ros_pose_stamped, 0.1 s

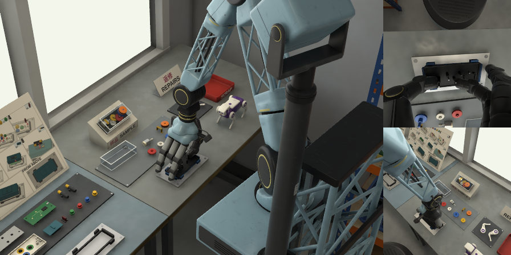R 529 -97 825, -1 9 -100, -3 100 9, 33, tips 0 -30 158, 30 95 176, 0 26 160, -30 95 176. Camera -540 1043 2237, 52 -57 -63, -73 -68 1
pose: {position: {x: 0.5292, y: -0.0971, z: 0.8251}, orientation: {x: 0.013, y: -0.999, z: -0.047, w: 0.003}}
gripper: {position: 0.0329}
thumb: {thumb_x: 0.0000, thumb_y: -0.0304, thumb_z: 0.1577}
index: {index_x: 0.0303, index_y: 0.0953, index_z: 0.1761}
middle: {middle_x: 0.0000, middle_y: 0.0259, middle_z: 0.1595}
ring: {ring_x: -0.0303, ring_y: 0.0953, ring_z: 0.1761}

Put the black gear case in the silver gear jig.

pose: {position: {x: 0.5284, y: -0.0977, z: 0.8263}, orientation: {x: 0.014, y: -0.999, z: -0.048, w: 0.003}}
gripper: {position: 0.0179}
thumb: {thumb_x: 0.0000, thumb_y: -0.0264, thumb_z: 0.1562}
index: {index_x: 0.0303, index_y: 0.0951, index_z: 0.1760}
middle: {middle_x: 0.0000, middle_y: 0.0196, middle_z: 0.1574}
ring: {ring_x: -0.0303, ring_y: 0.0951, ring_z: 0.1760}
